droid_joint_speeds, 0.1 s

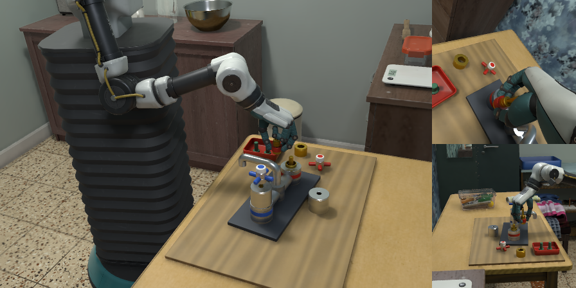R joints 8 12 101 15 -72 -5, 485 -284 113, 0 -1 -100, 99 12 -1, 19, tips 15 29 125, 23 62 125, 6 63 126, -10 41 58, -21 41 52. Torso joints 410. Base. Camera 512 -1253 682, -16 85 -50, 99 15 -7

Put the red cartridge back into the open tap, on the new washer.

[0.34, 0.07, -0.37, 0.13, 0.01, -0.14, 0.96, 0.000, 0.000, 0.000, 0.000, 0.000, 0.000, 0.000, 0.000, 0.000, 0.000, 0.000, 0.000, 0.000, 0.000, 0.000, 0.000, 0.000, 0.000, 0.00]
